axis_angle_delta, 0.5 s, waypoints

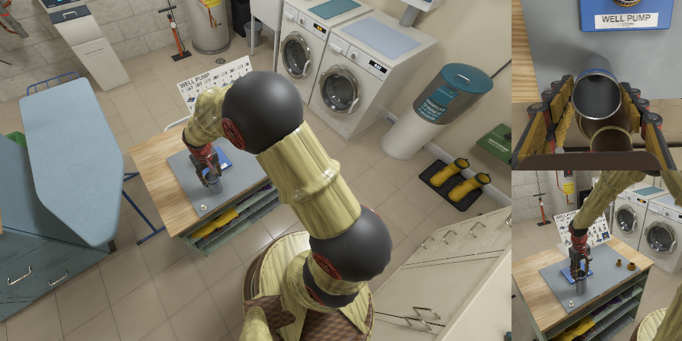R 485 288 946, 1 0 -100, 42 -91 0, 58. Camera 44 184 1732, 48 -10 -87, -19 -98 0

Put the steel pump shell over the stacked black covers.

position: 4.8 0.2 13.1; rotation: 0.70 -0.71 -0.10 0.1; gripper: 4.9
